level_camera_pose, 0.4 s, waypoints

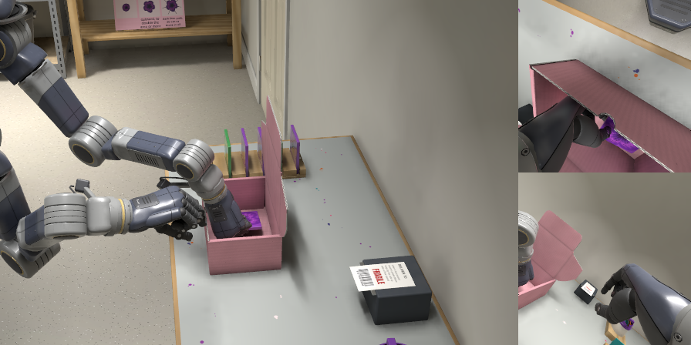R -118 789 1091, 57 79 24, 73 -62 30, 9, tips 15 29 124, 15 63 125, 6 44 75, -10 40 66, -22 39 60. L -47 1009 1400, 44 61 65, -10 -69 71, 0, tips 12 -38 123, 16 -61 126, 7 -45 63, -10 -43 56, -22 -42 51. Base. Camera 1041, 0 53 85, 100 0 0
R471697523557579524573438530009t500500500i500500500m500500500r500500500l500500500 L488752600544561565490431571000t500500500i500500500m500500500r500500500l500500500 B500500500

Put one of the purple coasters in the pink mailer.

Rt500499500i500501500 L488753600544561565490431572010t503508501i499495499m500502508r500502505l500501503
